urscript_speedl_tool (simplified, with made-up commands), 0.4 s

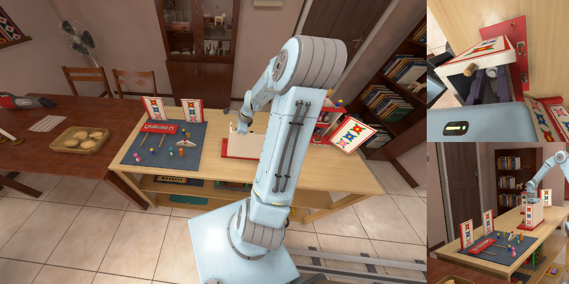R 124 526 534, -25 97 4, 14 -1 99, 20. Base. Head -19 49. Camera 710, 0 76 66, 100 0 0

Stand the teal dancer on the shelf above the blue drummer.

speedl(in_tool([0.005, 0.003, -0.026, 0.00, 0.00, 0.00]), a=5)
rq_move(184)
set_base([0.000, 0.000, 0.000])
set_head([0.00, 0.00])
